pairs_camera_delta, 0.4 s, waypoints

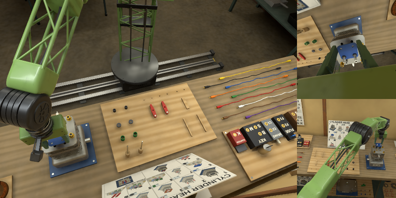R -309 148 638, -9 53 85, -94 24 -25, 55. Base. Camera 864, 9 -53 -85

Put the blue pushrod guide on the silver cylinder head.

position x=-2 y=+12 z=+19 grip=-10 | base forward=+0 left=+0 turn_left=+0.0
